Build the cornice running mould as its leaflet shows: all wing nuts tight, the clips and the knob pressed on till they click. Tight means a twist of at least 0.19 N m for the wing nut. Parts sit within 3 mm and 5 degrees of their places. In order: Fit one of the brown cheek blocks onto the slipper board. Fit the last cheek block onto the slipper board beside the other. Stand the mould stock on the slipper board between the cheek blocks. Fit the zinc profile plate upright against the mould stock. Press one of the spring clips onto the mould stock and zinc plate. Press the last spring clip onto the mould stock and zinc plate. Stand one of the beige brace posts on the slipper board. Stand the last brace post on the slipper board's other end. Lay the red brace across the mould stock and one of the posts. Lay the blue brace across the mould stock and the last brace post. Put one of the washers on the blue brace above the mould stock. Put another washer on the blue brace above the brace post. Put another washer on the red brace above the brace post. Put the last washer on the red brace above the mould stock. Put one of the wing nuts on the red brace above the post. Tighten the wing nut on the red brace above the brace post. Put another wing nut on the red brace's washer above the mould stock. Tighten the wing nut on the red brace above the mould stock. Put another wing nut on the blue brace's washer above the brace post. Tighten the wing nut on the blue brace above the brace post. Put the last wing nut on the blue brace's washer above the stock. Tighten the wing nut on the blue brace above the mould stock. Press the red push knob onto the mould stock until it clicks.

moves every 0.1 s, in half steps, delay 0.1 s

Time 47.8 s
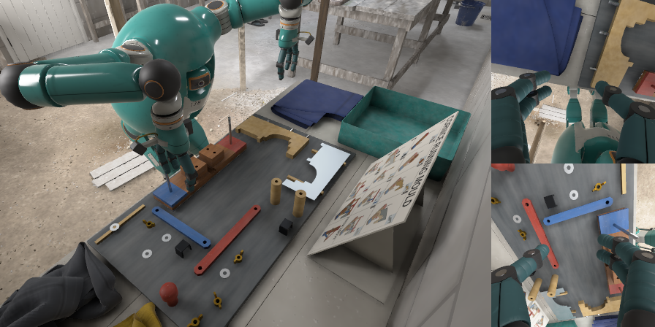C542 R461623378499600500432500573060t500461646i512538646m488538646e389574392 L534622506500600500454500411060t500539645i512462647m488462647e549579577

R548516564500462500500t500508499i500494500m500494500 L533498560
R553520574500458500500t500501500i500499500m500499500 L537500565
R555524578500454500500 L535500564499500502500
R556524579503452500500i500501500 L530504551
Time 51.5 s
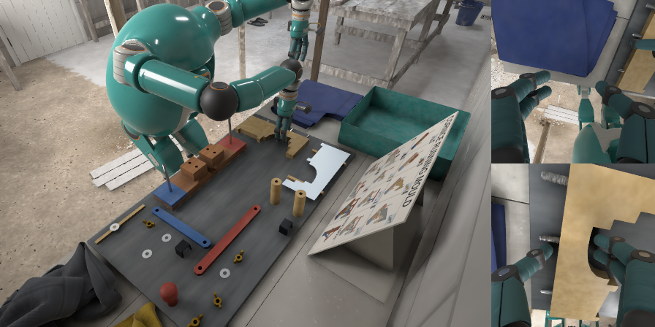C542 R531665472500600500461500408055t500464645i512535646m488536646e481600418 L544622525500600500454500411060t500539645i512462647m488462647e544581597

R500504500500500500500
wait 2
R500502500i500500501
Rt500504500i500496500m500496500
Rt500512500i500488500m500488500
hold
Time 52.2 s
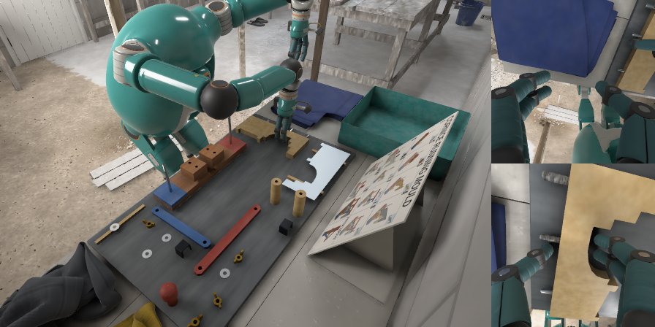C542 R531665472500600500461500408049t500467645i512535647m488532646e481600418 L544622525500600500454500411060t500539645i512462647m488462647e544581597

R500502500t500512500i500488500m500488500
Rt500512500i500488500m500488500
Rt500506498i500497499m500496499
Rt500518493i500488496m500487496
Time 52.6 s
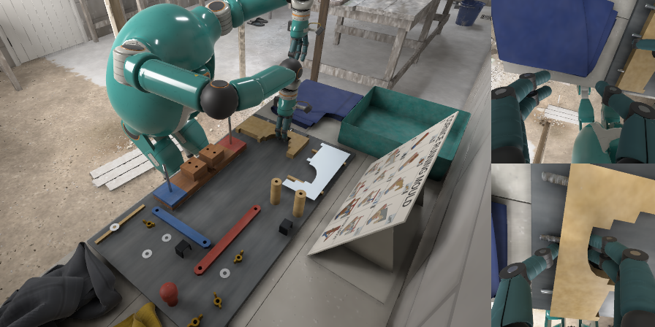C542 R531665473500600500461500408034t500474647i512526648m488525648e481599418 L544622525500600500454500411060t500539645i512462647m488462647e544581597

Rt500529486i500479492m500478491
Rt500533484i500476491m500475490
Rt500533484i500474491m500474490
hold
hold
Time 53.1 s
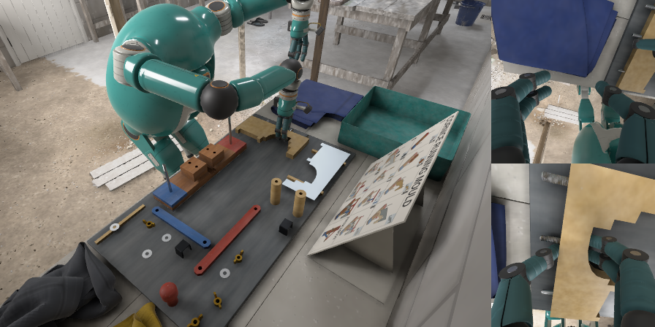C542 R531665472500600500461500408032t500476645i512525646m488524646e481600418 L544622525500600500454500411060t500539645i512462647m488462647e544581597

R498480499
R497458497503498503500
R492440485512494510500
R483434470520490520500
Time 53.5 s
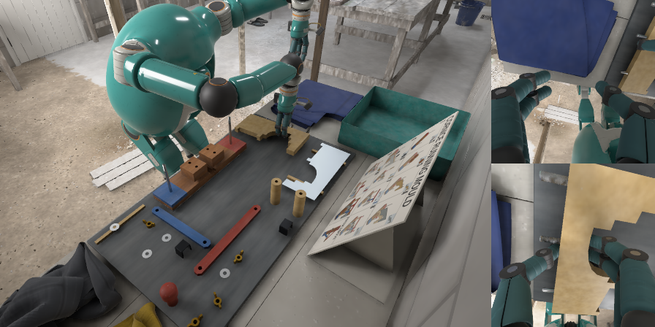C542 R530658471497600503463502407032t500476645i512525646m488525647e480596416 L544622525500600500454500411060t500539645i512462647m488462647e544581597

R477432459528488526500
R474436457532488527500
R474438457535490524500
R472440456539490522500
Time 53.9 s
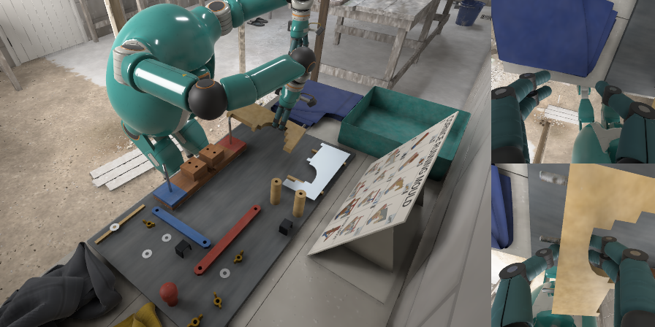C542 R524643463478594525469518407032t500476645i512525646m488525647e473595409 L544622525500600500454500411060t500539645i512462647m488462647e544581597

R471450454540492518500
R469464456541494514500
R468476455543496510500
R469486453545498506500
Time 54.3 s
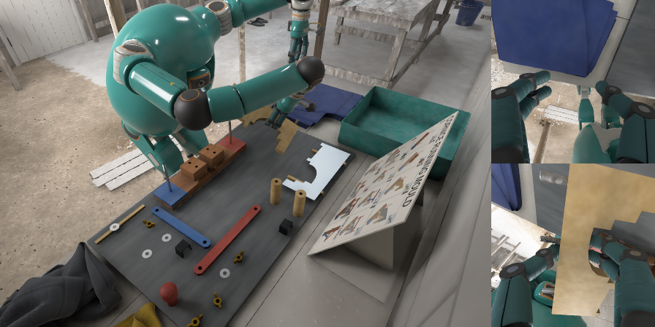C542 R516634453467579552471544415032t500476645i512525646m488525647e465599401 L544622525500600500454500411060t500539645i512462647m488462647e544581597

R469492453543502502500
R468494455542506496500
R466496456542508494500
R466496456543508492500 L500500500
